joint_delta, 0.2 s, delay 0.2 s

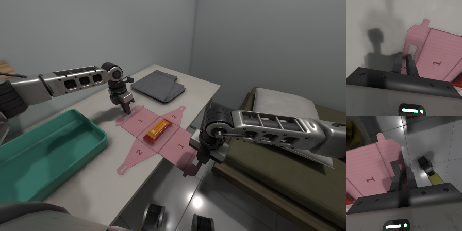R joints 71 27 -90 117 -109 90 -65, 327 -53 5, 0 0 -100, -41 -91 0, 14. L joints 78 53 -88 80 84 -81 3, 502 333 12, 0 0 -100, -41 -91 0, 13. Torso joints 336. Base. Head 11 46. Camera 119 16 431, 68 14 -72, 20 -98 0

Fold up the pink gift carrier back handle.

R516481506487531531505494 L526505474531483499531495 B500500500
